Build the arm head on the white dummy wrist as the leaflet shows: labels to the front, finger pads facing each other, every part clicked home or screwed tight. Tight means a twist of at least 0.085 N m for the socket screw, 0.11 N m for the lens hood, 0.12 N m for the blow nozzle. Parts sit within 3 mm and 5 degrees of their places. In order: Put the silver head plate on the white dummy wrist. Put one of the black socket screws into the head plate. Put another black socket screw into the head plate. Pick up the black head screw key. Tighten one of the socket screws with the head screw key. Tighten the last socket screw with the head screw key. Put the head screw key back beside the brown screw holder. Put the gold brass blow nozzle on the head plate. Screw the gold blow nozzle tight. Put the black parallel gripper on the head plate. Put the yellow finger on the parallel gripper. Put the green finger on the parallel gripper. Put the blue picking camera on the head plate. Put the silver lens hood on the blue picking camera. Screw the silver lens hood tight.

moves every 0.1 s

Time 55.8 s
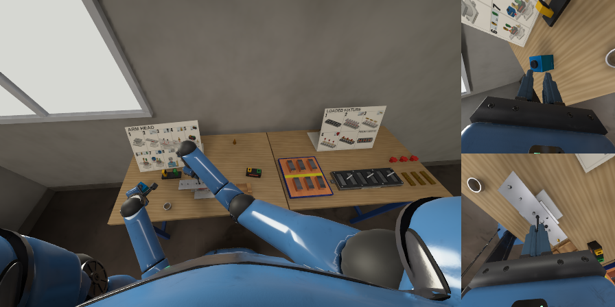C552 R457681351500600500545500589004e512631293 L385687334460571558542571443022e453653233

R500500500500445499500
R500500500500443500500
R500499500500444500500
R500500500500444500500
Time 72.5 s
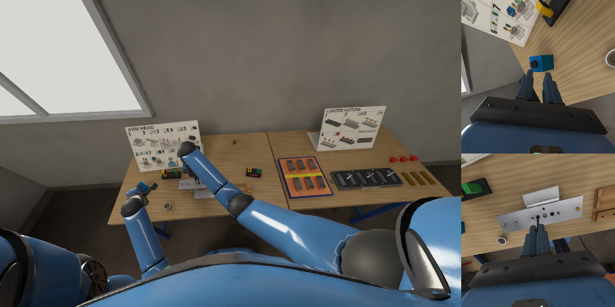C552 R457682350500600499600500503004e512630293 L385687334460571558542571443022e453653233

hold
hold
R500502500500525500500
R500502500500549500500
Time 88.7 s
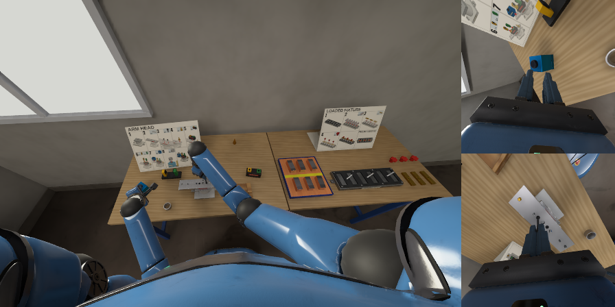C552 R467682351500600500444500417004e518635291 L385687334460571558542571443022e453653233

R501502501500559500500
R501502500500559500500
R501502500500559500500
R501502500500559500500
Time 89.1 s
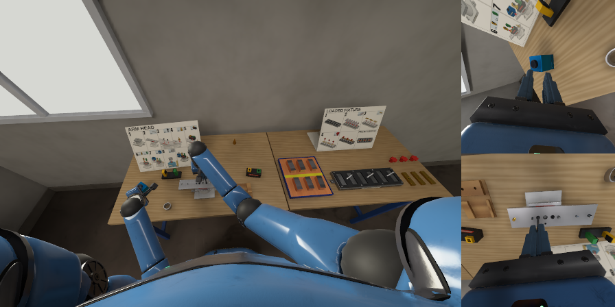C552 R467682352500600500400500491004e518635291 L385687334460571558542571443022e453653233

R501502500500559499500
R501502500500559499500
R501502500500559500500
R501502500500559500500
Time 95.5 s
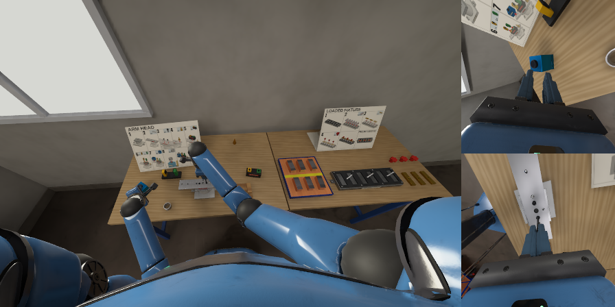C552 R467683352500600500510500600004e519636291 L385687334460571558542571443022e453653233

R501497500500535499500
R500494500500509499500
R500493500500479499500
R501497500500455500500
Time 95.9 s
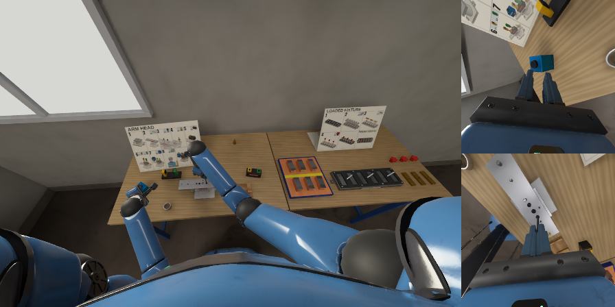C552 R467681351500600500533500594004e518635291 L385688334460571558542571443022e453653233

R501499500500445500500
R500500500500444500500
R499500500500443500500
R500500500499443500500
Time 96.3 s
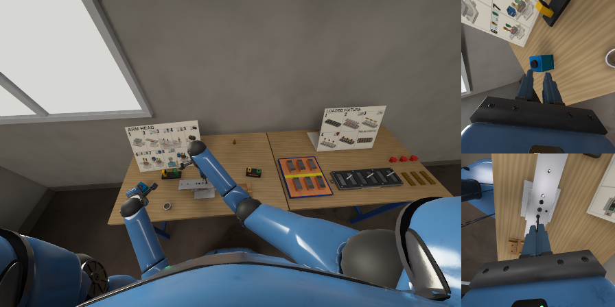C552 R467681351500600501445499583004e518635291 L385687334460571558542571443022e453653233

R500500500499443500500
R500499500500444500500
R500499500500444500500
R500500500500443500500
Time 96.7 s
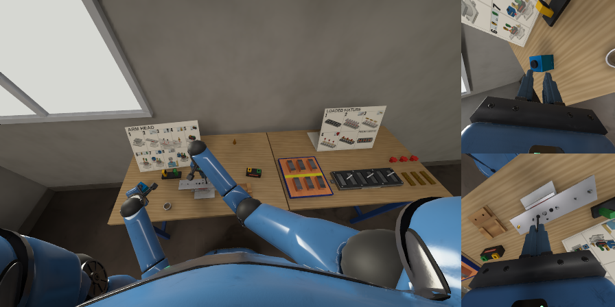C552 R467681351500600500401500513004e518635291 L385687334460571558542571443022e453653233

R499500500500443500500
R499500500500443499500
R500499500500443499500
R500499499500443500500
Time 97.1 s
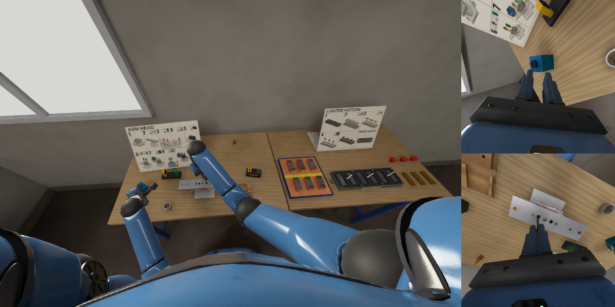C552 R467681352500600500426501433004e518635291 L385687334460571558542571443022e453653233

R500500499500444500500
R500500499500443500500
R500500500500443500500
R500500500500444500500
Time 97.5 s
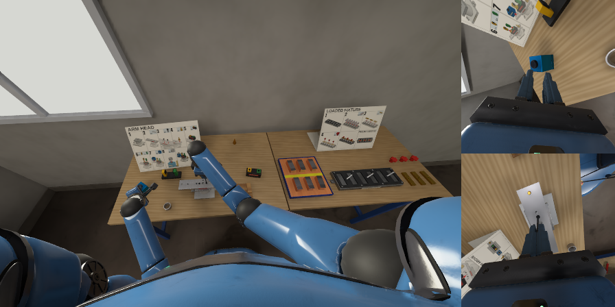C552 R467681351500600500503500400004e518635291 L385687334460571558542571443022e453653233

R500499499500444500500
R500499499500443499500
R501500499500443499500
R501500500500443500500
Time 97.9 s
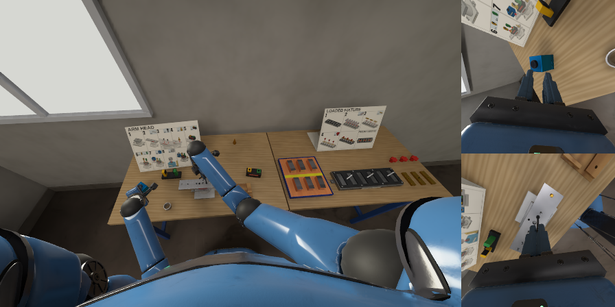C552 R467681351501600500578500437004e518635291 L385687334460571558542571443022e453653233

R501500500500443500500
R500500500500446500500
R500501500499461500500
R500502500500477500500
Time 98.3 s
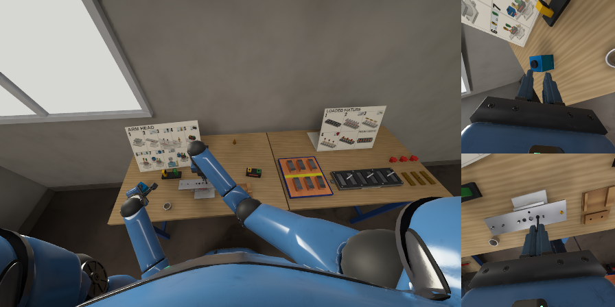C552 R467681351500600500600500507004e518635291 L385687334460571558542571443022e453653233

R500504500500489500500
R500506499
hold
hold
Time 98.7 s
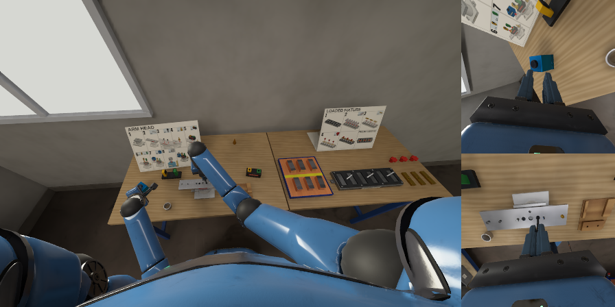C552 R467683351500600500599500517004e518635291 L385687334460571558542571443022e453653233

R500502500500525500500
R500502500500549500500
R500502500500558500500
R500502500500559500500
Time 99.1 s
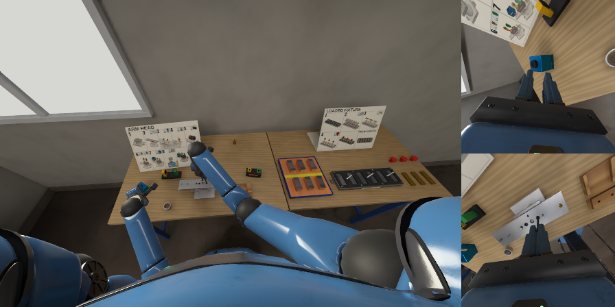C552 R467683351500600500596500471004e518635291 L385687334460571558542571443022e453653233

R500502500500559500500
R500502500500559500500
R500502501500559500500
R501502501500559500500
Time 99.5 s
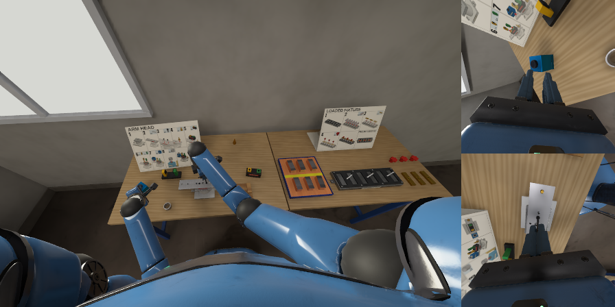C552 R467683351500600500528500404004e518635291 L385687334460571558542571443022e453653233

R501502501500559500500
R501502501500559500500
R501502500500559499500
R501502500500560499500
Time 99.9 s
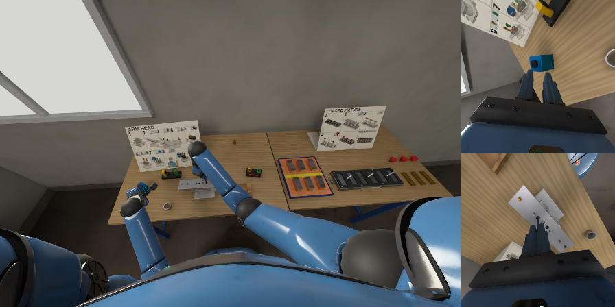C552 R467683352500600500453500412004e518635291 L385687334460571558542571443022e453653233

R501502500500559500500
R501502500500559500500
R501502500500560500500
R501502500500559500500
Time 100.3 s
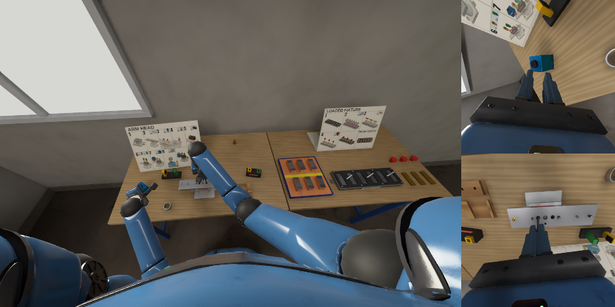C552 R467683352500600500400500491004e518635291 L385687334460571558542571443022e453653233

R501502500500559500500
R501502500500559500500
R501502500500559500500
R501502500500559500500
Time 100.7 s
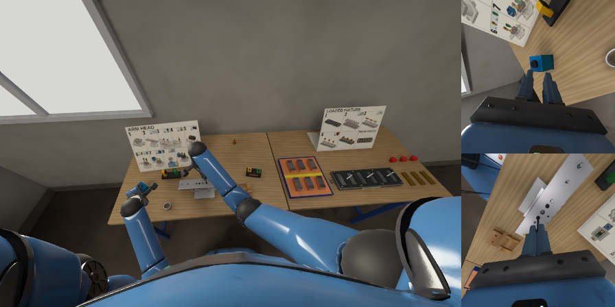C552 R467683352500600500430500571004e518635291 L385687334460571558542571443022e453653233

R501502500500559500500
R501502500500560500500
R501502500500559499500
R500501500500555499500
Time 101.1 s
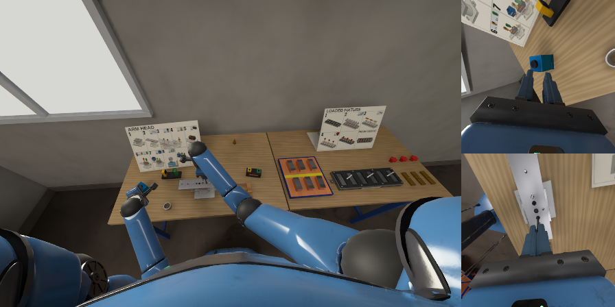C552 R467683352500600500499500600004e518635291 L385687334460571558542571443022e453653233

R501497500501535499500
R501494500501509500500
R501494500500479500500
R501497500500455500500
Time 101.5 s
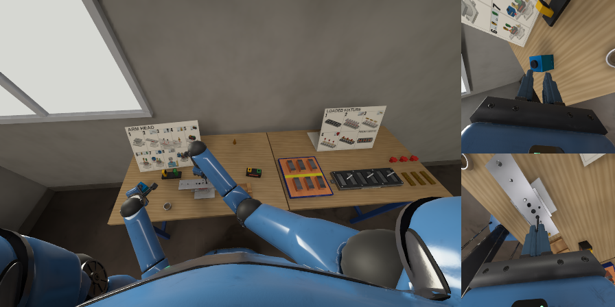C552 R467681351500600500526499597004e519635291 L385688334460571558542571443022e453653233

R500499500500445500500
R500500500500444500500
R499500500499443499500
R499500500499443499500
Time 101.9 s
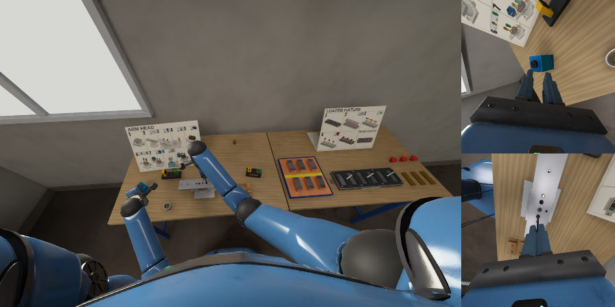C552 R467681351500600500445500583004e518635291 L385687334460571558542571443022e453653233

R500499500500443500500
R500499500500443501500
R500500500500444500500
R500500500500444499500
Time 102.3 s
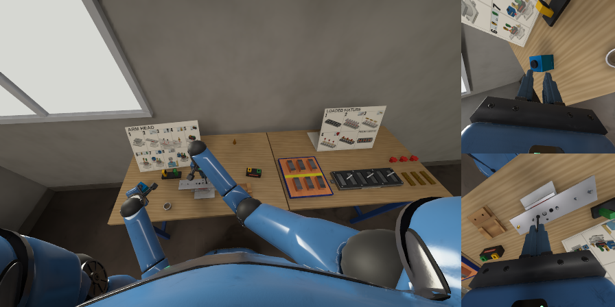C552 R467681352500600500401500513004e518635291 L385687334460571558542571443022e453653233

R500499500500443500500
R500499500499443500500
R500500499500443500500
R499500499500443500500
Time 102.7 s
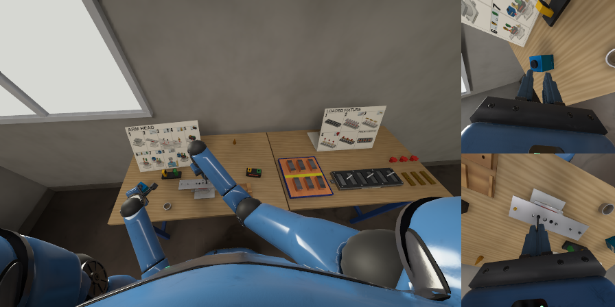C552 R467681352500600500419500441004e518635291 L385687334460571558542571443022e453653233

R500500499500443500500
R500500500500443500500
R500500500500444500500
R500499499500444499500
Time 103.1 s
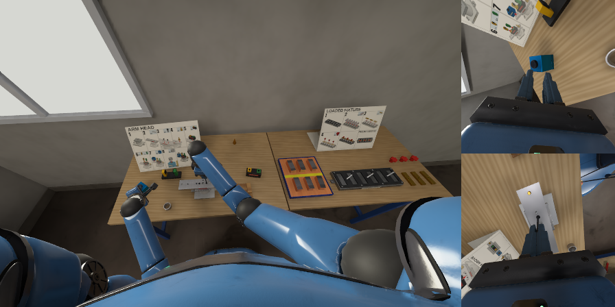C552 R467681351500600500502500400004e518635291 L385687334460571558542571443022e453653233

R500499499500443499500
R500500500500443500500
R500500500500443500500
R501499499500443500500
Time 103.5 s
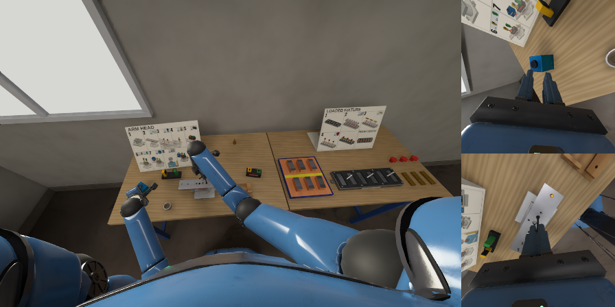C552 R467681351501600500578500437004e518635291 L385687334460571558542571443022e453653233

R501499499500443500500
R500500500500446500500
R500501500500461500500
R500502500500477500500
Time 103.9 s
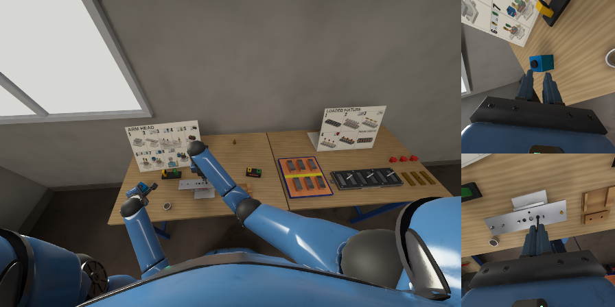C552 R467681351500600501600500502004e518635291 L385687334460571558542571443022e453653233

R500505500500489500500
R501506500
R501504500
hold
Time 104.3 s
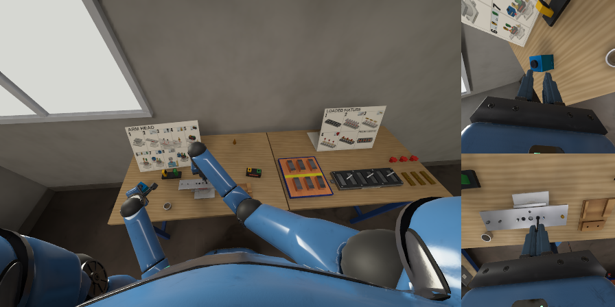C552 R467683351500600500599500517004e518636291 L385687334460571558542571443022e453653233

hold
R500502500500525500500
R500502500500549500500
R500502500500558500500
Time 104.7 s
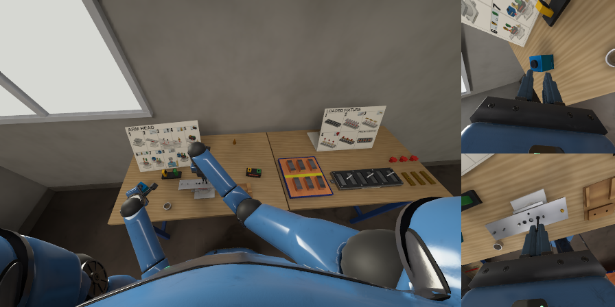C552 R467683351500600500598500481004e518635291 L385687334460571558542571443022e453653233

R500502500500559500500
R500502501500559500500
R500502501500559500500
R500502501500559500500
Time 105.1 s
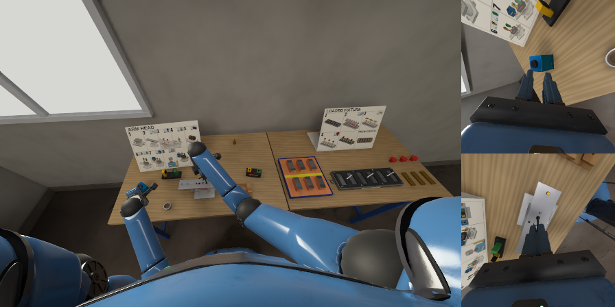C552 R467683351500600500558500418004e518635291 L385687334460571558542571443022e453653233

R500502501500559500500
R501502500500559500500
R501502500501559500500
R501502501500559500500
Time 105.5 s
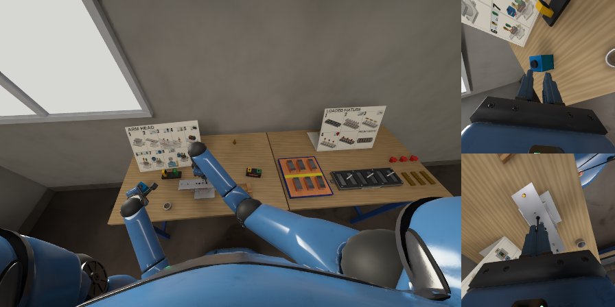C552 R467683351500600501463500407004e518636291 L385687334460571558542571443022e453653233

R501502501500560500500
R501502500500560500500
R501502500500559500500
R501502500500559500500
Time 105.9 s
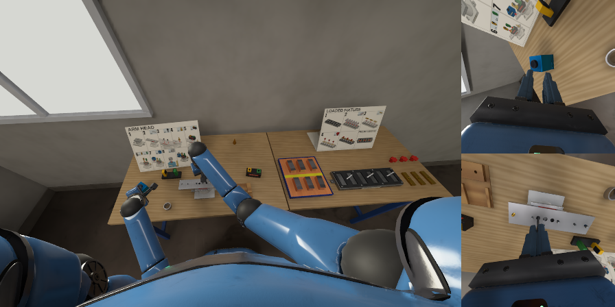C552 R467683352500600500405500470004e518635291 L385687334460571558542571443022e453653233

R501502500500559500500
R501502500500559500500
R501502500500559500500
R501502500500559500500
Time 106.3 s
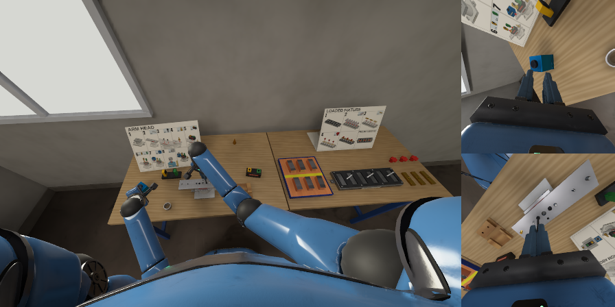C552 R467683352500600500416500554004e519636291 L385687334460571558542571443022e453653233

R501502500500559500500
R501502500500559500500
R501502500500559499500
R501502500500559499500
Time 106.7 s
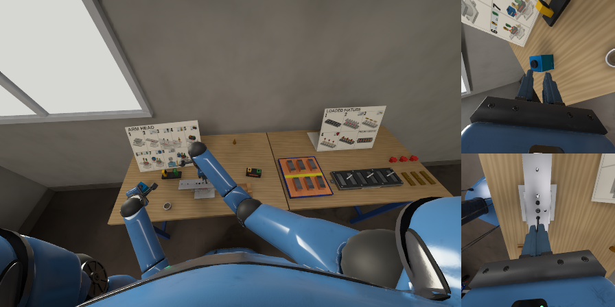C552 R467683351500600500477500597004e518635291 L385687334460571558542571443022e453653233

R501501500500555500500
R501497500501535500500
R501494500500509499500
R500493500500479499500
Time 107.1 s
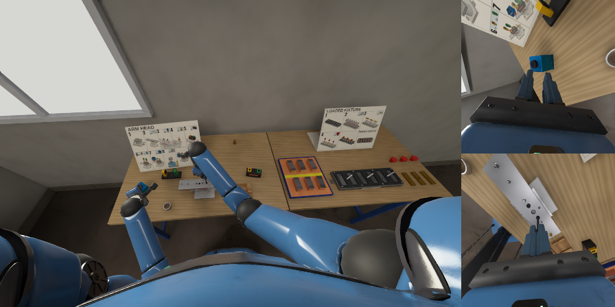C552 R467682351500600500537500593004e518635291 L385688334460571558542571443022e453653233

R500497500500456500500
R500499500500445500500
R500500500500443500500
R500500500500443500500
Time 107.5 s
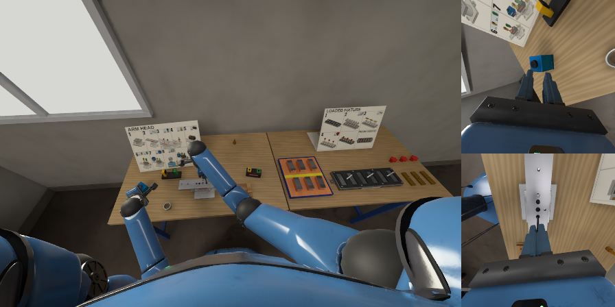C552 R467681351500600501464499593004e518635291 L385687334460571558542571443022e453653233

R500500500499444500500
R500500500499444500500
R500499500500443500500
R500499500500443500500
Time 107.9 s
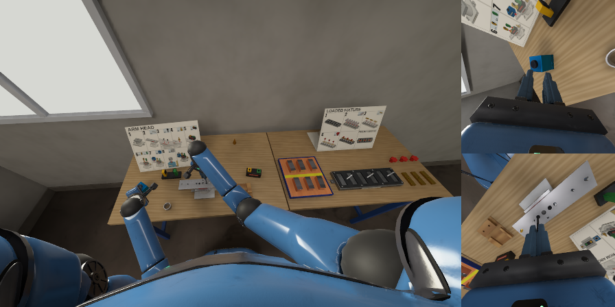C552 R467681351500600500410500544004e518635291 L385687334460571558542571443022e453653233

R500500500500443499500
R500500500500444500500
R499499500500443500500
R500500500500443500500
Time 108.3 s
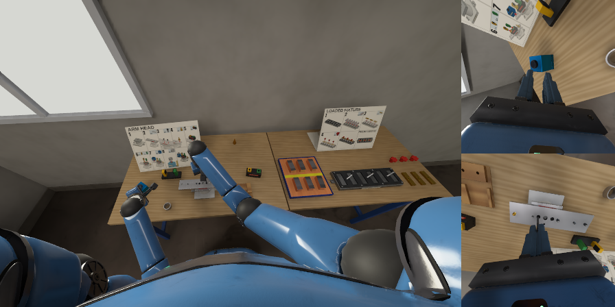C552 R467681352500600500413500450004e518635291 L385687334460571558542571443022e453653233

R500500499500443500500
R500500499500443500500
R500499499500443499500
R500500499500444499500
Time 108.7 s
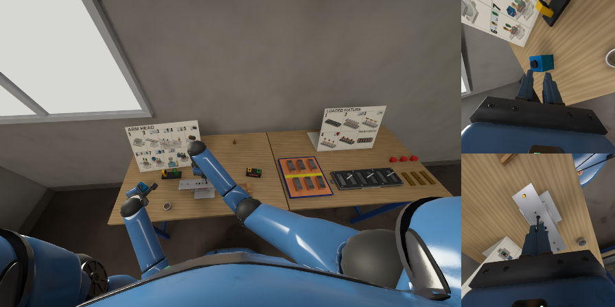C552 R467681351500600500482500402004e518635291 L385687334460571558542571443022e453653233

R500500500500444500500
R500500500500443500500
R500499500500443500500
R500499499500443500500
